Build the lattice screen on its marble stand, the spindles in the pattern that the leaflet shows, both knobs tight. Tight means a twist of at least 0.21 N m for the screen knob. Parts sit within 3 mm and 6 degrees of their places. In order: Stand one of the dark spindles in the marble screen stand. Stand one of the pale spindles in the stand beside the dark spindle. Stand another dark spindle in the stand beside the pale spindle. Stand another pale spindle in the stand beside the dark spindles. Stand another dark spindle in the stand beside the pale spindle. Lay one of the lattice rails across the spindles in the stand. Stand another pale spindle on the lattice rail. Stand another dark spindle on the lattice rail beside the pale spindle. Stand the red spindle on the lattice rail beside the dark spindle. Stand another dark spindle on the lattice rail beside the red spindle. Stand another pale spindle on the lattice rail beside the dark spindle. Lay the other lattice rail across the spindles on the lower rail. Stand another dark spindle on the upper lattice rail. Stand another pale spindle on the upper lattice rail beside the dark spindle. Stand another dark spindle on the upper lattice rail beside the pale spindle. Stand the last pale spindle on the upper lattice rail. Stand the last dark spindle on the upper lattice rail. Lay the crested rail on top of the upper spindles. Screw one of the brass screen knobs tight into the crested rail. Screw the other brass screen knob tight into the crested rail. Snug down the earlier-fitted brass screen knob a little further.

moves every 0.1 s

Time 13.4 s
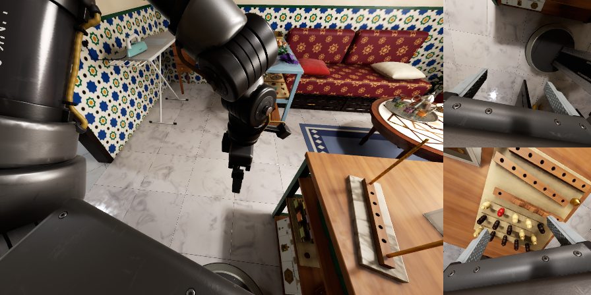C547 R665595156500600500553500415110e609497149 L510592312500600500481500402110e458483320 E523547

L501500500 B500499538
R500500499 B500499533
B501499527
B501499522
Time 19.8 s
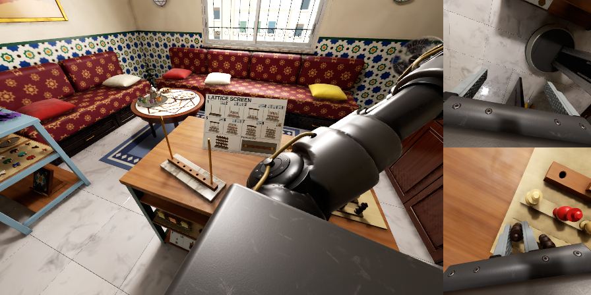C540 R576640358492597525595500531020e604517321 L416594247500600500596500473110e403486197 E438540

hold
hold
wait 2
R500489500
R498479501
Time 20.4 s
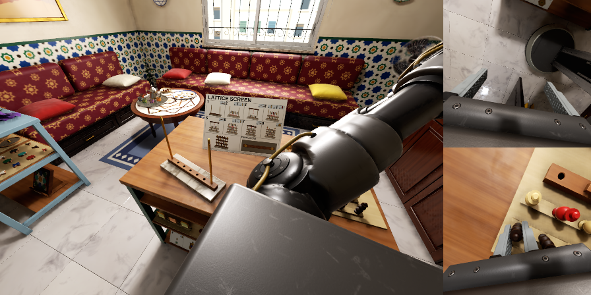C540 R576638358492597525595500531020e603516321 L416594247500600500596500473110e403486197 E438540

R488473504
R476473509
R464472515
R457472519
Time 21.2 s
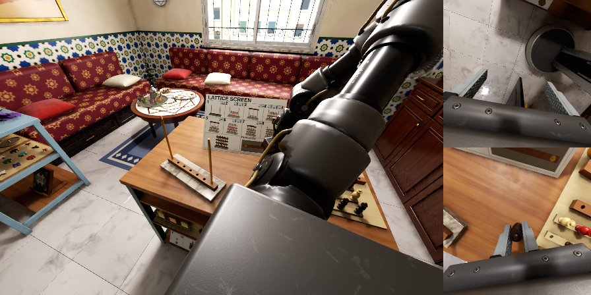C540 R547617370493597524595500531020e583498334 L416594247500600500596500473110e403486198 E438540

R446484518
R445488517
R443491516
R443495515
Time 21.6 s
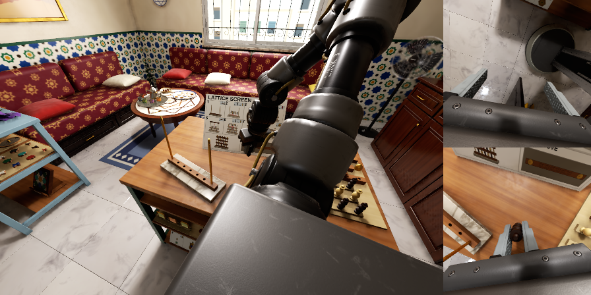C540 R525613377493597524595499531020e567495346 L416594247500600500596500473110e403486197 E438540

R441498513
R441501512e449504527
R441503511e446504523
R441504509e444504520
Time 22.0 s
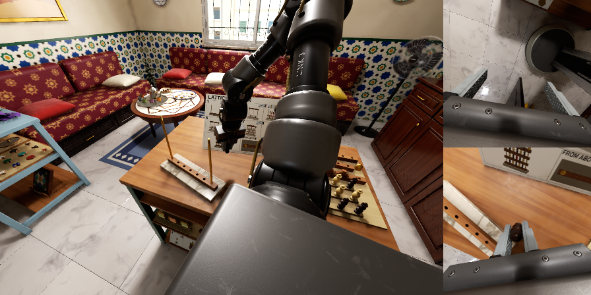C540 R502613382493597524595499530020e547496357 L416594247500600500596500473110e403486197 E438540

R441505506e445506517
R442506504e451512516
R442508502e456519516
R443509500e460524516
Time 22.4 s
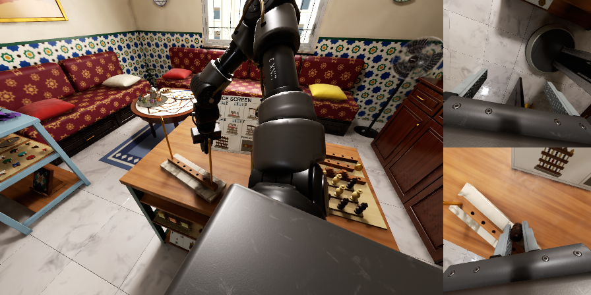C540 R479616383493597525595499531020e526501364 L416594247500600500596500473110e403486197 E438540

R442510498e457524513
R442512495e456525511
R445513494e458526509
R451513494e459522504
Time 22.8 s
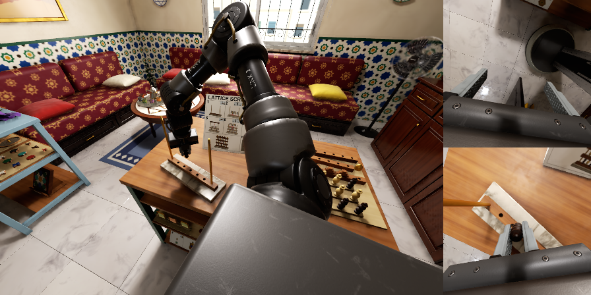C540 R457622382493597525595499530020e509511369 L416594247500600500596500473110e403486197 E438540

R463513495
R474511496
R486507498
hold
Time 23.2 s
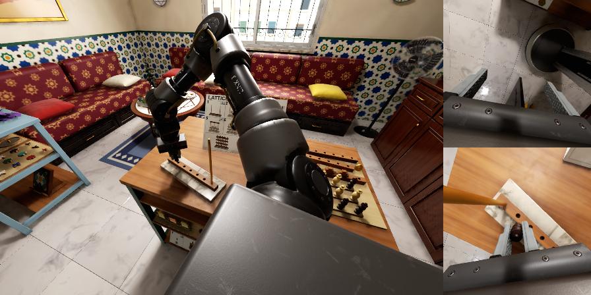C540 R447626381492597525595500531020e497515368 L416595247500600500596500473110e403486197 E438540

hold
hold
hold
R499505508
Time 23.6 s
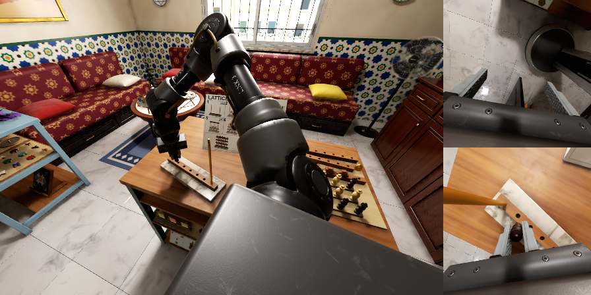C540 R447626381492597525595500531020e497515368 L416595247500600500596500473110e403486197 E438540

R497511516
R498515515
R498516508
R500515502
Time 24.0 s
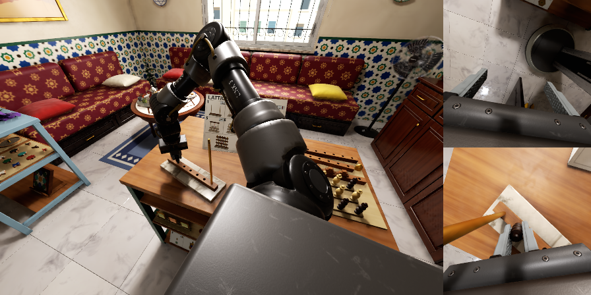C540 R446632386492597525595500531020e496519369 L416595247500600500596500473110e403486197 E438540

R500513500
hold
R500503500
hold
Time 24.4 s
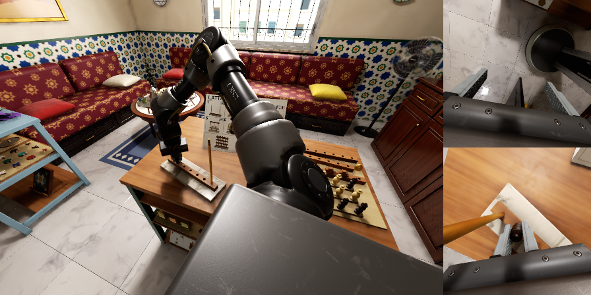C540 R446634386492597525595500531020e494522370 L416595247500600500596500473110e403486197 E438540

hold
hold
R500500500500500500516
hold
hold
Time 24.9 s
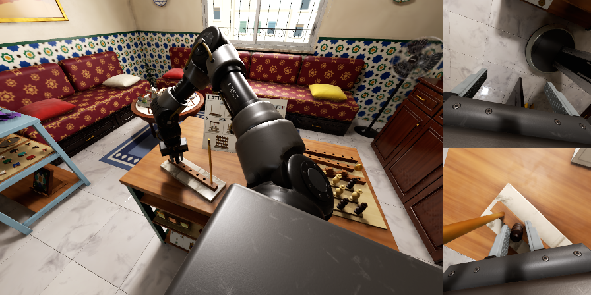C540 R446634386492597525595500531036e494522370 L416595247500600500596500473110e403486197 E438540

hold
hold
hold
R500489500
R501477500
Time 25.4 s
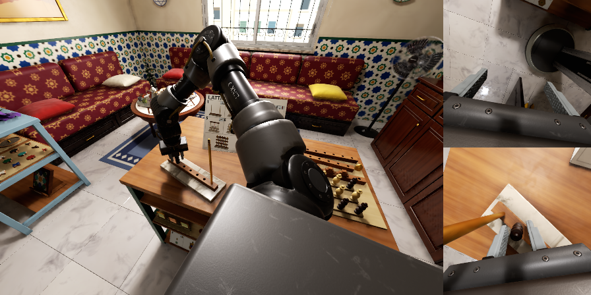C540 R447632386492597525595500531036e495521370 L416595247500600500596500473110e403486197 E438540

R504462499
R511453499
R522451498
R533454498499500499500
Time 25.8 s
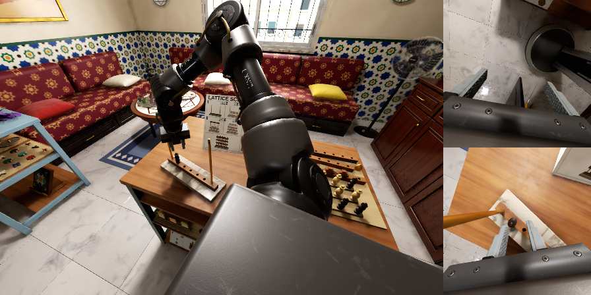C540 R452614385492596525595500531036e505510367 L416595247500600500596500473110e403486198 E438540

R544464498
R551472498
R556479498499501499500
R558483498498501499500
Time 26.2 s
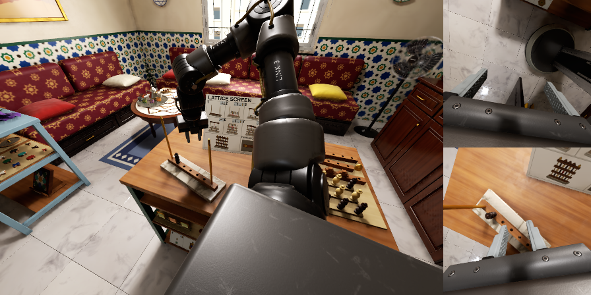C540 R472603384492597523595500530036e528504366 L416595247500600500596500473110e403486197 E438540

R559488499498500499500e568513498
R559491500498500499503
R560494501498500499500
R560496502498500498505e558510483
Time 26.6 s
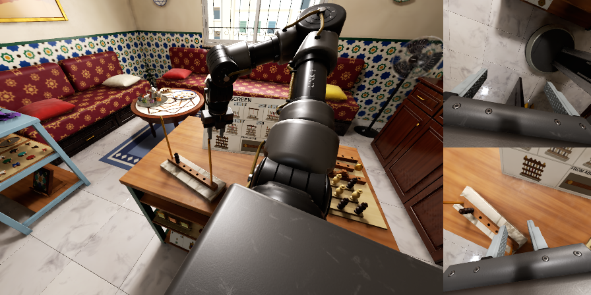C540 R496599384492598520595501531041e555511364 L416594247500600500596500473110e403486197 E438540

R560500502498500498500e553504477
R560503501497501498500e549501473
R559507498e546502471
R560511496498500498500
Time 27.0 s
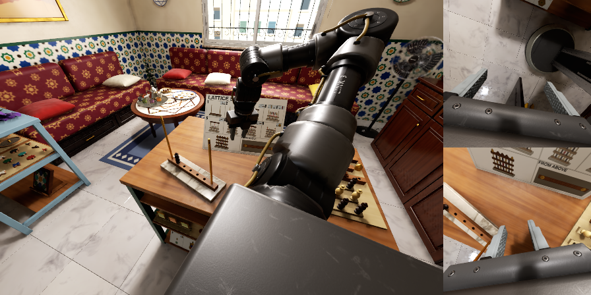C540 R519601384494598517595501530041e576513354 L416595247500600500596500473110e403486197 E438540

R560513494
R558515492498500499500
R556516490
R556518489499501499500
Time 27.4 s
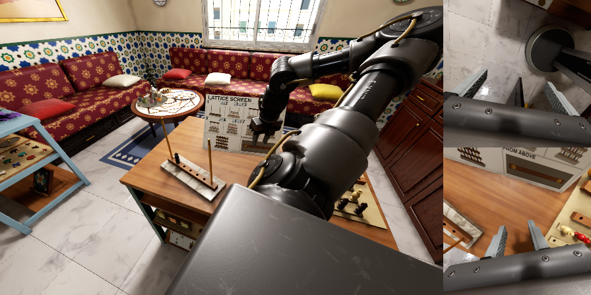C540 R542608381494599515595501531041e590513340 L416595247500600500596500473110e403486197 E438540

R556520489
R556521488499500499500
R555521488
R553522488499500499500
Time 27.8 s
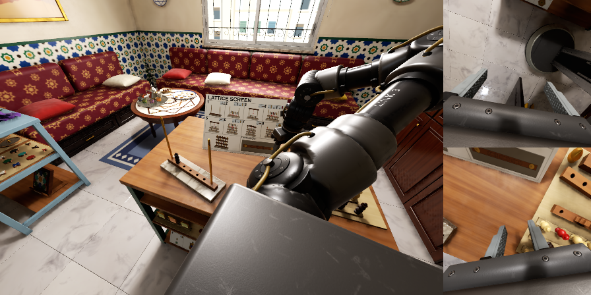C540 R563616376495599514595500531041e600515327 L416595247500600500596500473110e403486197 E438540

R550523488
R544522489
R535521492
R522518495e509514492
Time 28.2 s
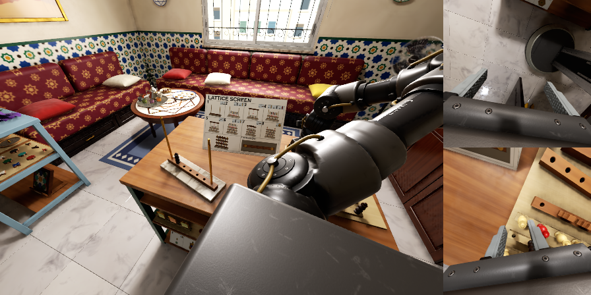C540 R580625372495599514595500531041e606519318 L416595247500600500596500473110e403486197 E438540

R511511498
hold
hold
hold
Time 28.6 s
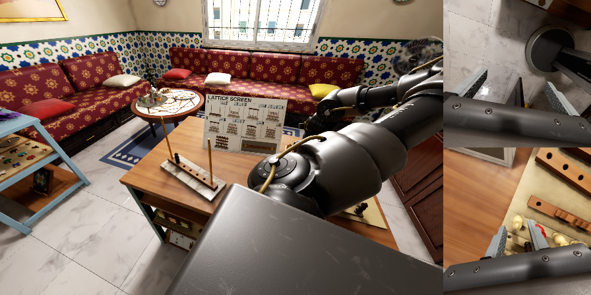C540 R582627371496599514595500531041e608522317 L416594247500600500596500473110e403486197 E438540

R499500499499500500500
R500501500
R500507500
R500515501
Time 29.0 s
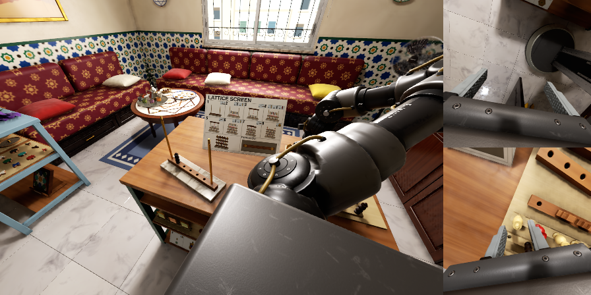C540 R581629371496599513595500531041e608522318 L416594247500600500596500473110e403486197 E438540

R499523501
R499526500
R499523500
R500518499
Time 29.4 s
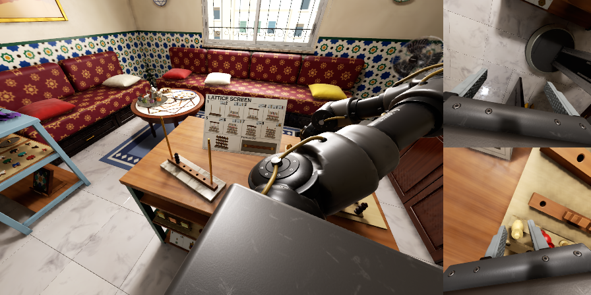C540 R581638371496599513595500531041e608528322 L416594247500600500596500473110e403486197 E438540

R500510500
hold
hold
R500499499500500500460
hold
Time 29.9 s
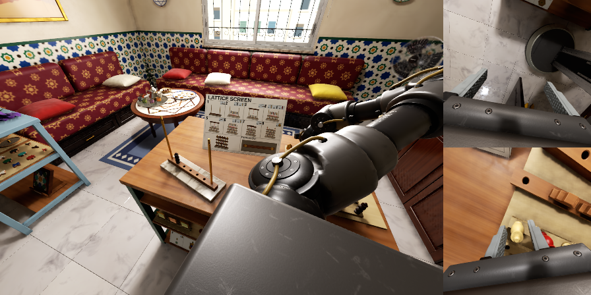C540 R581640371496599513595500531041e609530323 L416594247500600500596500473110e403486197 E438540

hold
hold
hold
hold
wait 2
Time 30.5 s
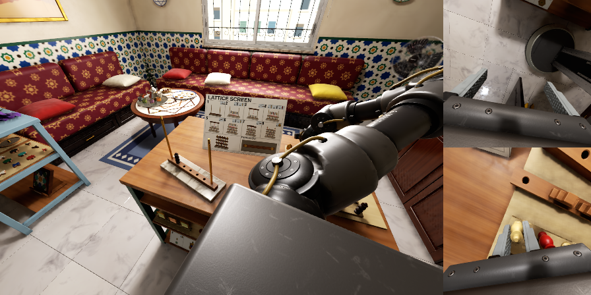C540 R581640371496599513595500531022e609530322 L416594247500600500596500473110e403486197 E438540

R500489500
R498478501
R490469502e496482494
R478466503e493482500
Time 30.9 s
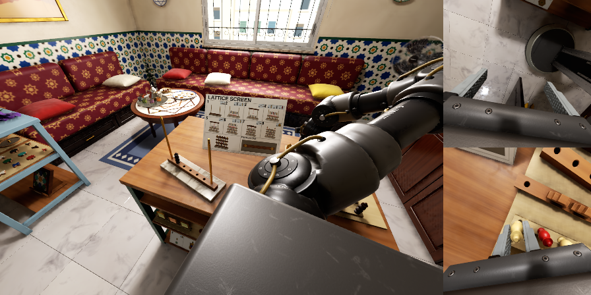C540 R579630372496599513595500530022e608525321 L416594247500600500596500473110e403486197 E438540

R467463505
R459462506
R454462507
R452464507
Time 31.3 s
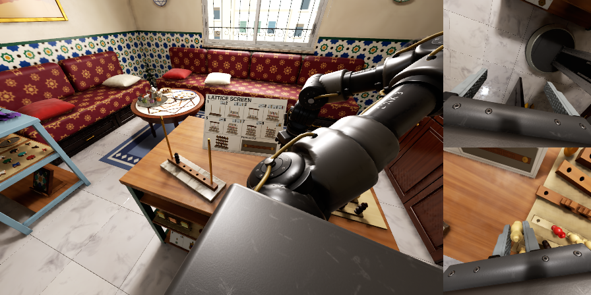C540 R563615375496599513595500530022e602516325 L416594247500600500596500473110e403486197 E438540

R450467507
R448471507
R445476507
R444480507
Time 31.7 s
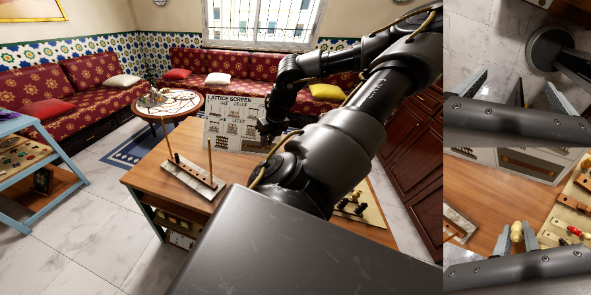C540 R542604378496599513595500530022e592510335 L416594247500600500596500473110e403486197 E438540

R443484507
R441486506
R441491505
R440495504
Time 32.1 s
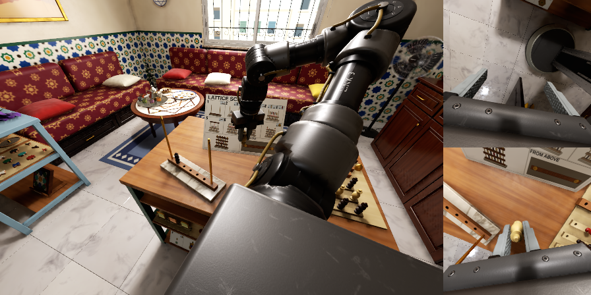C540 R519600380496599513595500530022e578509350 L416594247500600500596500473110e403486197 E438540

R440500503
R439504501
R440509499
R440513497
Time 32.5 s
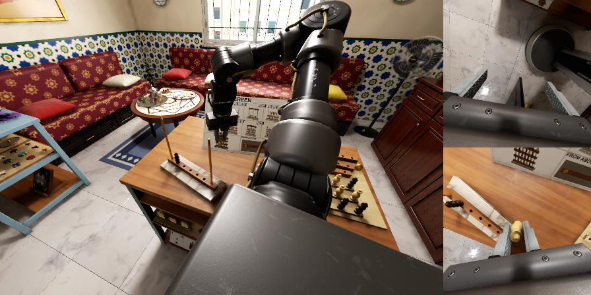C540 R495602380497599513595500530022e557510363 L416594247500600500596500473110e403486197 E438540

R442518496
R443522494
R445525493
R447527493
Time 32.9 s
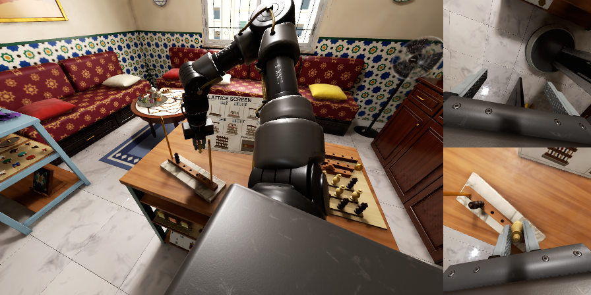C540 R476610379497599513595499530022e530508368 L416594247500600500596500473110e403486197 E438540

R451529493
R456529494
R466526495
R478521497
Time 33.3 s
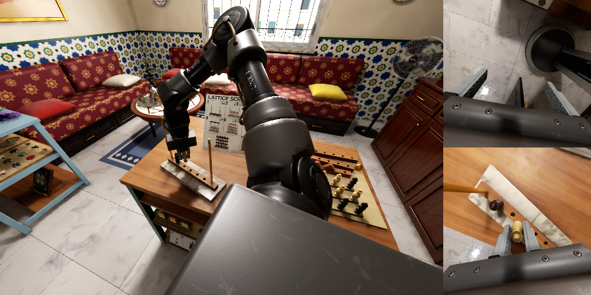C540 R458623376496599513595500530022e509512369 L416594247500600500596500473110e403486197 E438540

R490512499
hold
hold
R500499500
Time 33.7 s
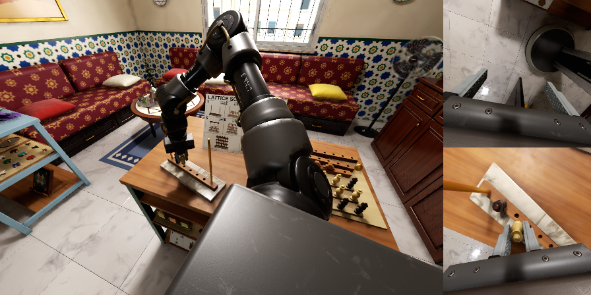C540 R456625376495599513595500530022e505514370 L416594247500600500596500473110e403486197 E438540

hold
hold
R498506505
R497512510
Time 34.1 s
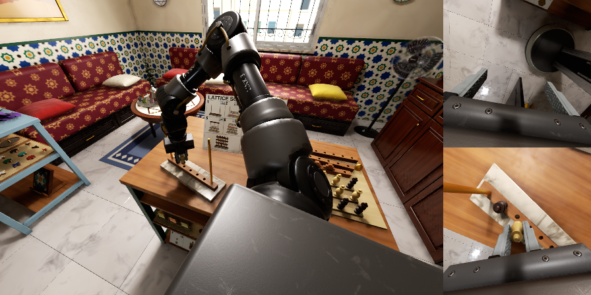C540 R455626377496599513595500530022e504515370 L416594247500600500596500473110e403486197 E438540

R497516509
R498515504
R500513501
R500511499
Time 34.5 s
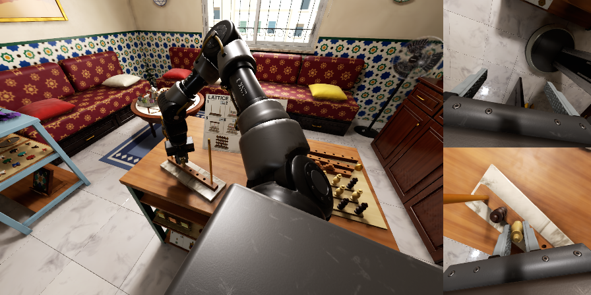C540 R455632379496599513595500530022e502519371 L416594247500600500596500473110e403486197 E438540

R500507499
hold
hold
R500500500500500500514
hold
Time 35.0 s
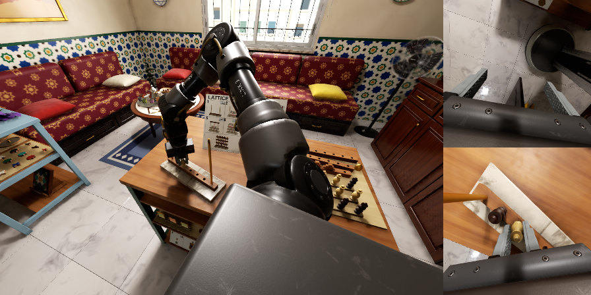C540 R455633379496599513595500530023e501520371 L416594247500600500596500473110e403486197 E438540

hold
hold
hold
hold
R500489500
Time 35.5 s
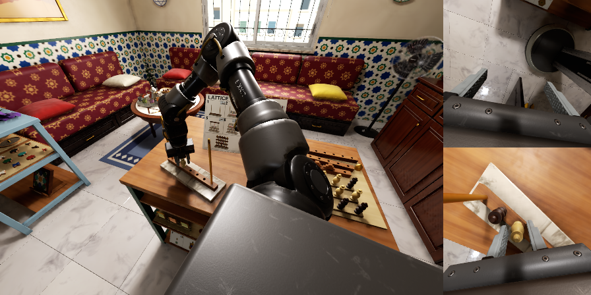C540 R455633379496599513595500530036e501520371 L416594247500600500596500473110e403486197 E438540

R501477500
R505464501
R512457501499500499500
R524457504498499499500
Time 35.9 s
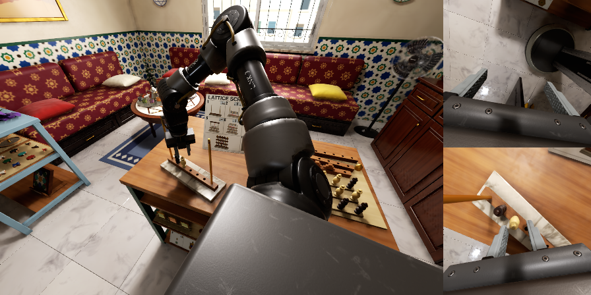C540 R458619379496599512595500531036e508512369 L416594247500600500596500473110e403486197 E438540

R537465506497498499500
R549477508496499498500
R555488506496499498500
R558496502497499498500
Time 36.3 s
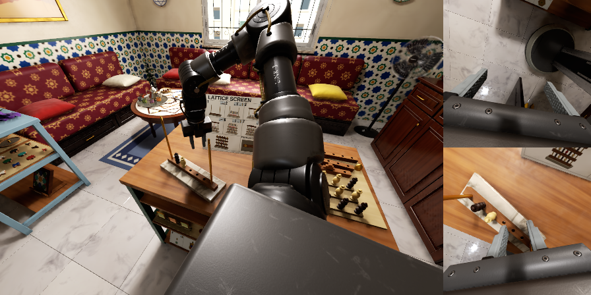C540 R474610381497600508595500532036e528508369 L416594247500600500596500473110e403486197 E438540

R558500498498499499500
R558503494
R558505492499500499503
R557507491
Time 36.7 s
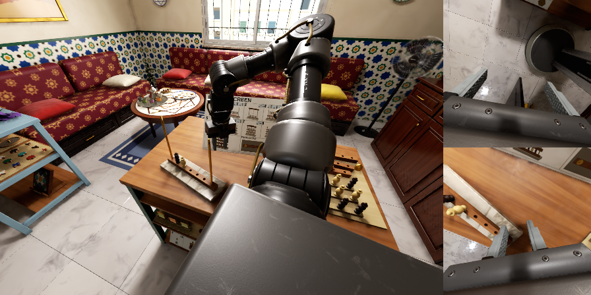C540 R500611379497600505594501533036e554515367 L416594247500600500596500473110e403486197 E438540

R556508490
R556508488e547498474
R557508488e541485468
R557507487
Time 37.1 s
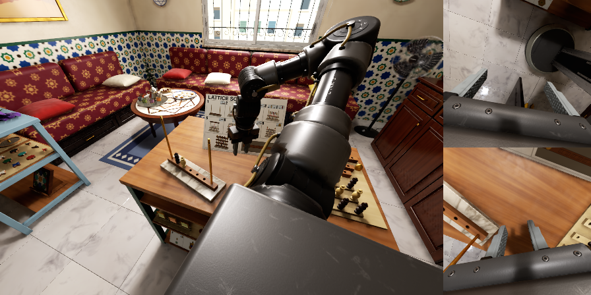C540 R522615374498600505594500533039e573516358 L416594247500600500596500473110e403486197 E438540

R557508486
R557508486500500500503
R556508486
R555507484499500499500
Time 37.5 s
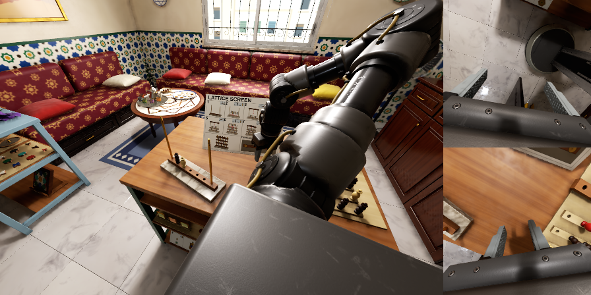C540 R544618369497600505594501533042e587511342 L416595247500600500596500473110e403486197 E438540

R555506483
R555506482499499499500
R555506482498499499500
R554506481
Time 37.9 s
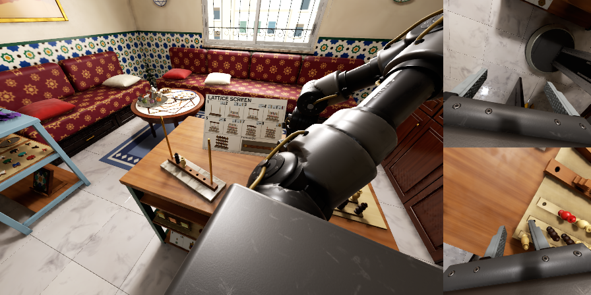C540 R566621362498600503594500534042e596508327 L416595247500600500596500473110e403486197 E438540

R553507481498500499500
R551508481498500499500
R547508482498499499500e513505474
R536509486498499499500e510507482
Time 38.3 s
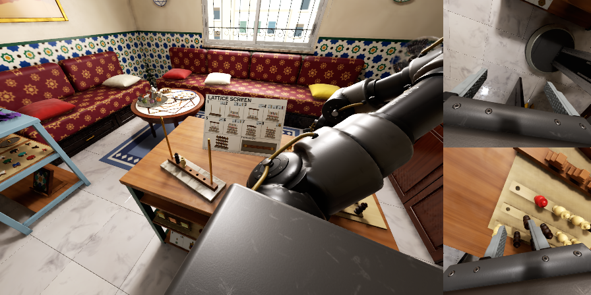C540 R585624354499600501594501535042e602509314 L416595247500600500596500473110e403486197 E438540

R525509490e507507490
R513507495e503505497
Re501502499
R500500500500500499500
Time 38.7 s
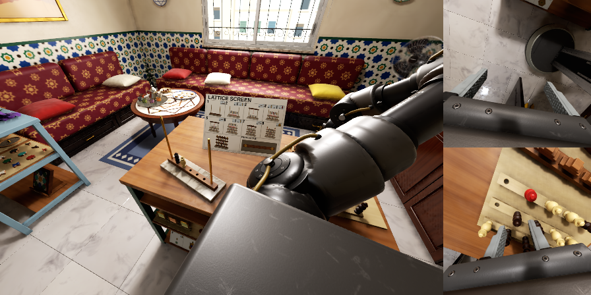C540 R590626352499600500594501535042e604511311 L416594247500600500596500473110e403486197 E438540

hold
hold
R500508500
R500518500
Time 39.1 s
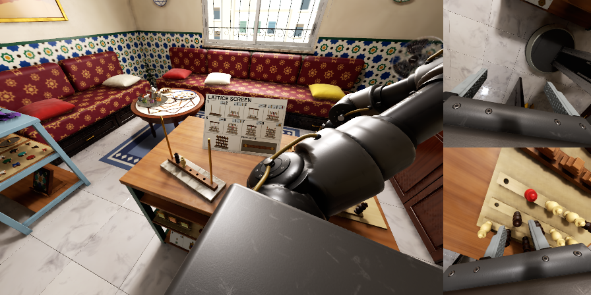C540 R590628352500600500594500535042e605511312 L416594247500600500596500473110e403486197 E438540

R500527500
R500529501
R500526500
R499519500
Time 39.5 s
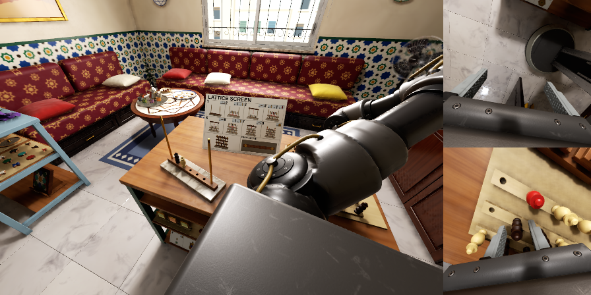C540 R590638352500600500594500535042e607519316 L416594247500600500596500473110e403486197 E438540

R499511499
hold
hold
R500499500500500500460
R500499500500500500460
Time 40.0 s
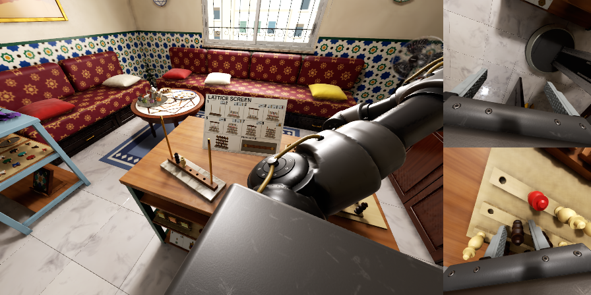C540 R590640352500600500594500535042e607522318 L416594247500600500596500473110e403486197 E438540

R500500500500500500460
hold
R500500500500500500473
hold
hold
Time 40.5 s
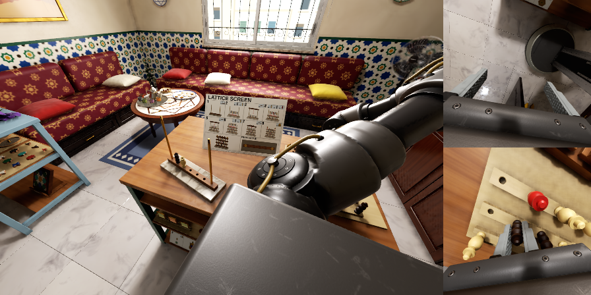C540 R590640352500600500594500535020e607522318 L416594247500600500596500473110e403486197 E438540

hold
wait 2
R500490500
R498479500
R489471501e494480493
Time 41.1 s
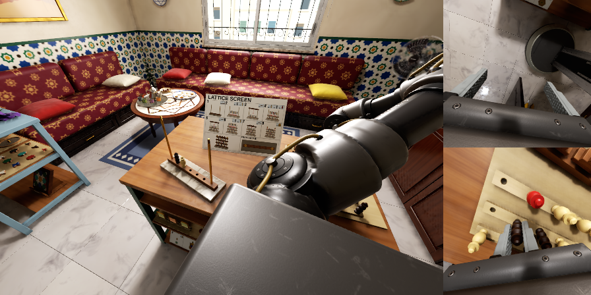C540 R589635352500600500594500535020e606518316 L416594247500600500596500473110e403486197 E438540

R477469503
R464471506
R454473508
R448476509
